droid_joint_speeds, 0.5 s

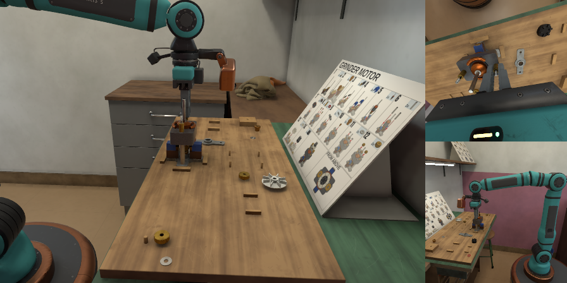R joints -24 -5 105 0 80 12, 558 221 139, 0 1 -100, -20 98 1, 11. Camera 807 -484 357, -22 90 -38, 97 25 2

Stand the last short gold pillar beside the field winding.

[0.00, 0.00, 0.01, 0.00, -0.01, 0.00, 0.81]
